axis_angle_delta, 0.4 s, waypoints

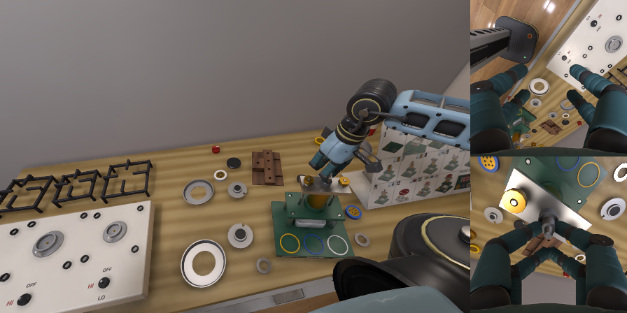R 321 -415 248, 11 1 -99, -6 100 0, 10, tips 19 -13 130, 19 13 131, -19 5 128, -19 -5 128. L 303 240 423, 0 0 -100, 94 33 0, 49, tips 19 33 131, 19 -33 131, -19 -33 131, -19 33 131. Base. Head -29 46. Camera 124 -39 669, 61 -33 -72, -48 -88 0

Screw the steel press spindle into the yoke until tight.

right position: -0.8 -1.6 0.0; rotation: 0.00 0.00 -1.00 56.4; gripper: 0.7; thumb: 0.0 -0.1 0.0; index: 0.0 0.1 0.0; middle: 0.0 0.1 0.0; ring: 0.0 -0.1 0.0
left position: 0.0 0.0 0.0; gripper: 5.0; thumb: 0.0 0.0 0.0; index: 0.0 0.0 0.0; middle: 0.0 0.0 0.0; ring: 0.0 0.0 0.0
base: 0.0 0.0 0.0
head: 0.1 0.0
